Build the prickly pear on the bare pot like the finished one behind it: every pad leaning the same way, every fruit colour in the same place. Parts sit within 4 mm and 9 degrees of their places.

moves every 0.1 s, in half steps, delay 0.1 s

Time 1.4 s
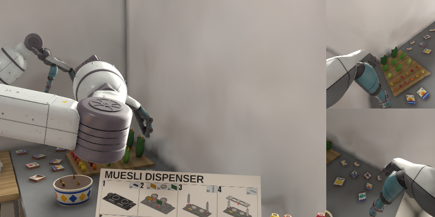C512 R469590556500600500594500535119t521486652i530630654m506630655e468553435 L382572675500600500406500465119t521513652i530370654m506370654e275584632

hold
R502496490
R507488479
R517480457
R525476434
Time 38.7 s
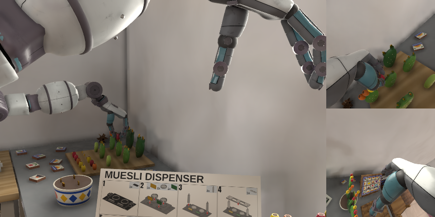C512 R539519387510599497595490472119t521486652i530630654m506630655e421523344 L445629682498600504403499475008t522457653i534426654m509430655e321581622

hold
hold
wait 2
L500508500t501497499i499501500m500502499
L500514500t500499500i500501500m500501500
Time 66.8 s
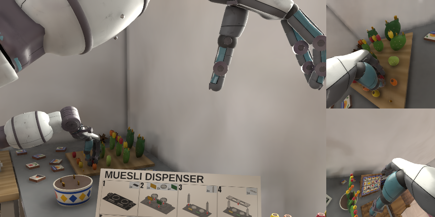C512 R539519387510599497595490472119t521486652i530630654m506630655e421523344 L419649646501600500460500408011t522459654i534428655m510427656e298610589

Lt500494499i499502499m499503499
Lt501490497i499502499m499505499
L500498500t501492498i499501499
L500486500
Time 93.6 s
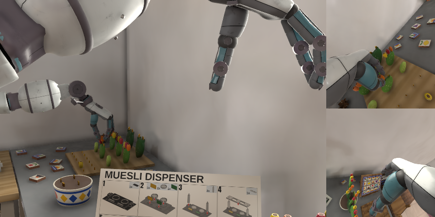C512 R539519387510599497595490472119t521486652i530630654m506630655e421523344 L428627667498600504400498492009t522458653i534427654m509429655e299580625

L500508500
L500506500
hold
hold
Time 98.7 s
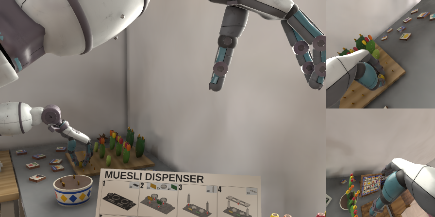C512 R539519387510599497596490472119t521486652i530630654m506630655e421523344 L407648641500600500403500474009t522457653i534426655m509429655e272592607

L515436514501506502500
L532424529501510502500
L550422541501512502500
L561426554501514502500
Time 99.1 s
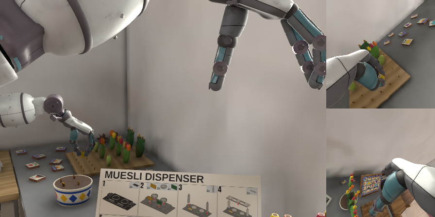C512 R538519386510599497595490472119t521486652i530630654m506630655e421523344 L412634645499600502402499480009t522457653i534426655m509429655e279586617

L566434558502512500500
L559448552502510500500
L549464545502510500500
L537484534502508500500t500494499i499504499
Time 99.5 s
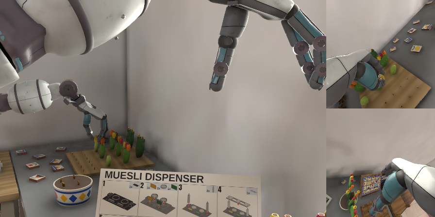C512 R539519387510599497596490472119t521486652i530630654m506630655e421523344 L425621657498600503401498489009t522457653i534426655m509429655e295580624

L527502525502504500500
L517516515
L509520506t501495499i500503499
L501516502
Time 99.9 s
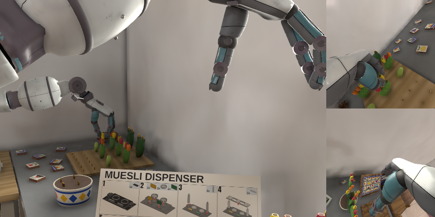C512 R539519387510599497596490472119t521486652i530630654m506630655e421523344 L430622661497600504400498492009t521457653i533426655m509429655e300580625

L500508500500502498500
L500502500i499503499m500502500
hold
hold
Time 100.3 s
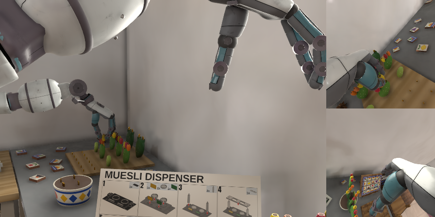C512 R539519387510599497595490472119t521486652i530630654m506630655e421523344 L431624662498600504400498492009t522457654i534426655m509429655e300580624

hold
hold
L498508501502498500500
L495514503
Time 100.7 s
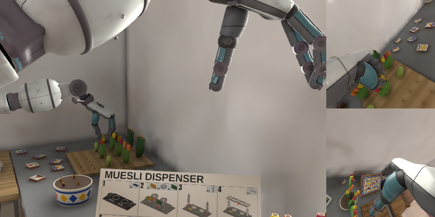C512 R539519387510599497595490472119t521486652i530630654m506630655e421523344 L430624662498600504400498492009t522457654i534426655m509429655e300581624

L498516501
L500512502
L500510500
L500510502
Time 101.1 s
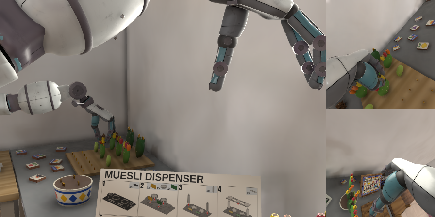C512 R539519387510599497596490472119t521486652i530630654m506630655e421523344 L430627662498600505400498492009t522457654i534426655m509429655e299581623

L500510502
L500508500
L498506500
hold
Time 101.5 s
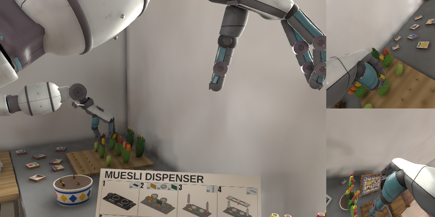C512 R539519387510599497595490472119t521486652i530630654m506630655e421523344 L430629662498600505400498492009t522457654i534426655m509430655e299582623

hold
hold
L500500500
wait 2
L500508500t500498499i500502499m500501499
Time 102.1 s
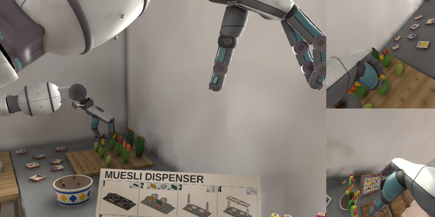C512 R539519387510599497595490472119t521486652i530630654m506630655e421523344 L430629662498600505400498491009t522457654i534426655m509430655e299582623

L500514500t501500500i500501500m500501500
L500512500t500501500i500499500m500499500
hold
L500498500t500501500i500499500m500498500
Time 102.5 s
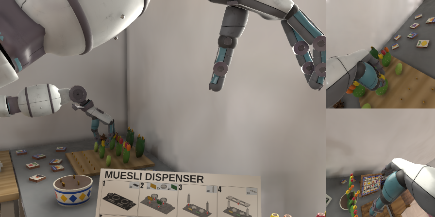C512 R539519387510599497596490472119t521486652i530630654m506630655e421523344 L430631662498600505400498491011t522459654i534425655m509429655e299582623

L500496500t500501500i500498500m500498500
L500492500t500505500i500495500m500494500
L500484500t500507500i500492500m500490500
L500470500t500509500i500491500m500489500
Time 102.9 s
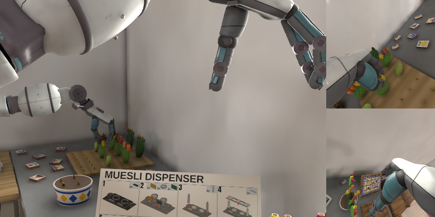C512 R539519387510599497596490472119t521486652i530630654m506630655e421523344 L430629662498600505400498492021t522463654i534420655m509423655e299582623

L499458504t500506500i500495500e502492507
L494456517500496500500i500499500
L488462530498490500500
L478476554498484500500
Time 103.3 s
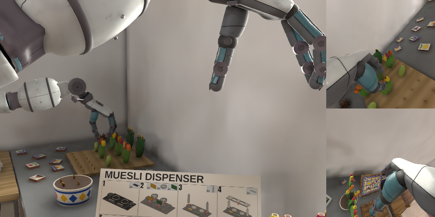C512 R539519387510599497596490472119t521486652i530630654m506630655e421523344 L429620666498600505401499488032t522468654i534416655m509416655e299579625

L470496573498480500500
L461526589499476498500
L457548597499472498500
L457558588499472498500
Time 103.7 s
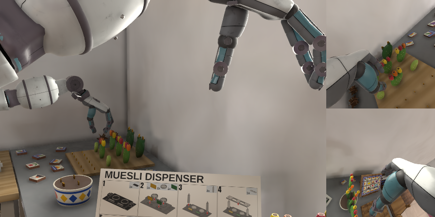C512 R539519387510599497596490472119t521486652i530630654m506630655e421523344 L421624684498600502404499471032t522468654i534416655m509416655e297578626

L463554573499474498500
L473546549500482498500
L485534527502488499500
L493518513
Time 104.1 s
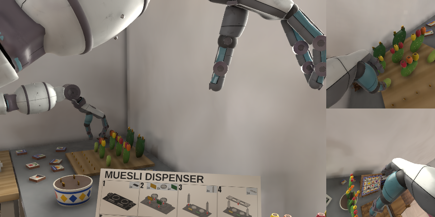C512 R539519387510599497595490472119t521486652i530630654m506630655e421523344 L415634695500600501409500458032t522468654i534416655m509416655e297580624

L499508506
L500504502
hold
hold
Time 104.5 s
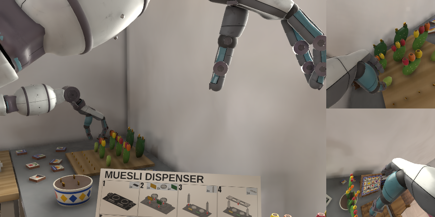C512 R539519387510599497596490472119t521486652i530630654m506630655e421523344 L415635696500600502410501457032t522468654i534416655m509416655e297580624

hold
hold
L500518498498502500500t500494500i500505500m500504500
L500534498498504501500t500493500i500506500m500506500
L500544500498502501500t500493500i500506500
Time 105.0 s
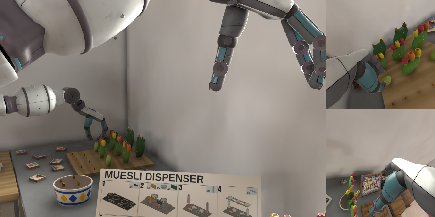C512 R539519387510599497595490472119t521486652i530630654m506630655e421523344 L415639696499600501409500458025t522464654i534420655m509419655e298581623

L500540502t500494500i500506500m500506500
L500536500t500494500i500506500m500506500
L500526500t500494500i500506500m500506500
L500514498t500494499i500507499m500506499
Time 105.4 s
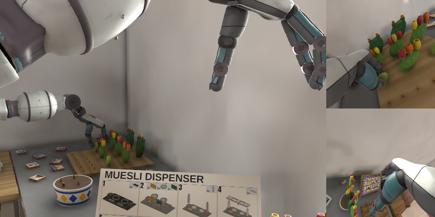C512 R539519387510599497596490472119t521486652i530630654m506630655e421523344 L415646696499600500409499458011t522458654i534426655m509426655e300583622

L500508498t500498499i500502499m500502499
Lt500495498i499503499m500502499
L498506500t501491497i499504498m500503498
Lt501489497i499505498m500505498
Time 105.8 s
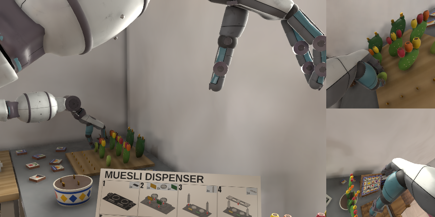C512 R539519387510599497596490472119t521486652i530630654m506630655e421523344 L415647696499600500409500458009t521457653i534428655m509427655e300584622

hold
L500500500m499505498
L500484500500502500500
L500466500500504500500
L500454500500514500500
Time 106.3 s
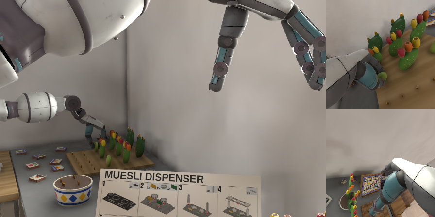C512 R539519387510599497596490472119t521486652i530630654m506630655e421523344 L415645696499600500409500459008t521456653i534428654m509427654e299583622

L500456498500528500500
L500466498500542500500
L500476498498552500500
L502480499498560500500
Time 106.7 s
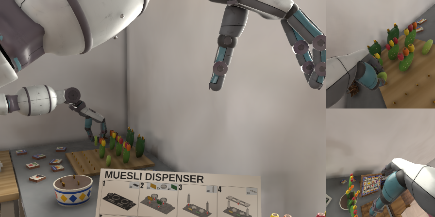C512 R539519386510599497595490472119t521486652i530630654m506630655e421523344 L415637695499600501402500482008t521456653i534428654m509427654e301577627

L503482497500568500500
L504484493500574500500
L504484491498576501500
L507484489498576501500
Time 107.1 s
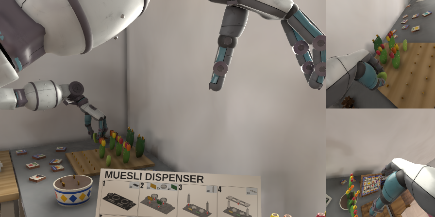C512 R539519387510599497595490472119t521486652i530630654m506630655e421523344 L415633695500600502405500532008t521456653i534428654m509427654e314571631

L507482489500576502500
L508480485500576502500
L509476482500576502500
L511472480499576504500
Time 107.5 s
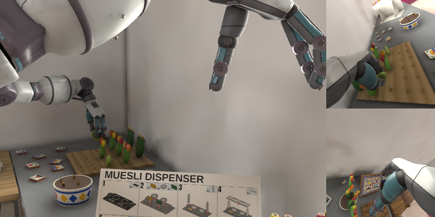C512 R539519387510599497595490472119t521486652i530630654m506630655e421523344 L417630692501600501437500578008t521456653i534428654m509427654e335560633

L512468476499578504500
L513458472501578504500
L514454468501574504500
L514456470501560502500
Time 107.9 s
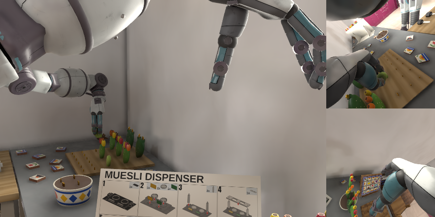C512 R539519387510599497596490472119t521486652i530630654m506630655e421523344 L419622687501600501490499599008t521456653i534428654m509427654e353548631

L511462474501546502500
L510466478501540502500e507480504
L512462476500540502500e498462516
L511456472500540502500e488452524
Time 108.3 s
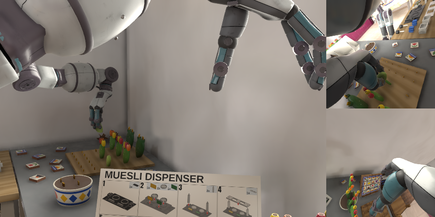C512 R539519387510599497595490472119t521486652i530630654m506630655e421523344 L422614681501600502525498597008t521456653i534428654m509427654e354544632

L511458466500540502500e484452525
L514444458500542500500t502490497i499506498e481442526
L515430440498550500500e479428528
L517416424498556501500e481414526
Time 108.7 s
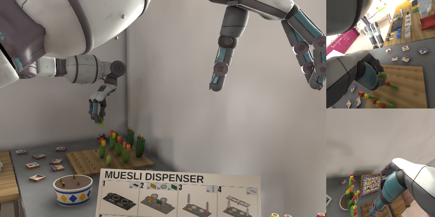C512 R539519387510599497596490472119t521486652i530630654m506630655e421523344 L425604673501600502554498584008t522456653i534428654m509427654e349531638

L513410404500558502500e482408524
L510410387500556502500e481410520
L503414373498548501500e480420514
L493430364498540501500e485432509
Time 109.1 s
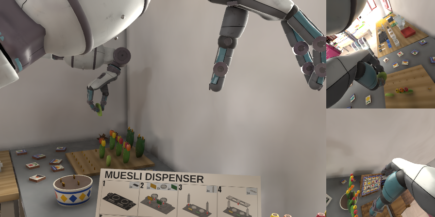C512 R539519387510599497596490472119t521486652i530630654m506630655e421523344 L427585651501600503584498554008t522456653i534428654m509427654e345513642

L481450359498532501500e488426505
L472470357498526501500e491438502
L464492355498520501500e494472500
L460512354496516501500e500498500
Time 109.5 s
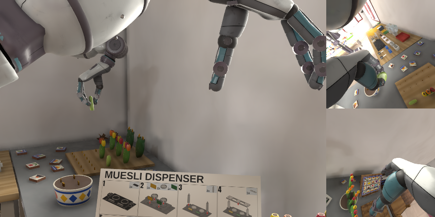C512 R539519387510599497596490472119t521486652i530630654m506630655e421522344 L422576621501600503594498533008t522456653i534428654m509427654e342501643

L459534360496512501500e506512500
L457552368498508501500e516522496
L458574380498506501500e522532493
L461594393e527542490
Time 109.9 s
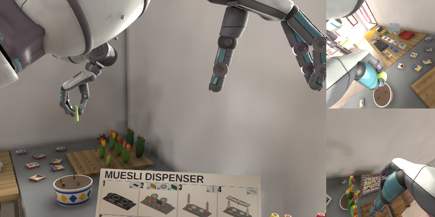C512 R539519387510599497596490472119t521486652i530630654m506630655e421523344 L412584592501600503597498525008t522456653i534428654m509427654e345505642

L466614411498502501500e530554487
L476620432498502500500e531558485
L484618455e526556486
L490606473e516562487
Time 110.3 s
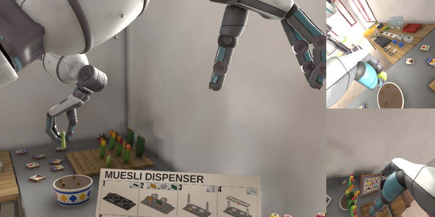C512 R539519386510599497595490472119t521486652i530630654m506630655e421523344 L405608575500600502597499523008t522456653i534428654m509427654e352517639

L497578487e504550491
L497554495
L497532497
L500514500
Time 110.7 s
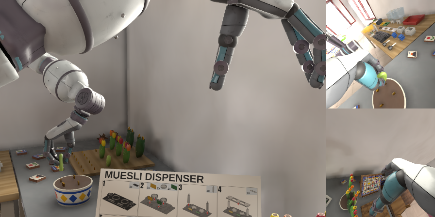C512 R539519387510599497595490472119t521486652i530630654m506630655e421523344 L404624572500600501597499523008t522456653i534428654m509427654e354525637

L502504500
L500502500
hold
hold
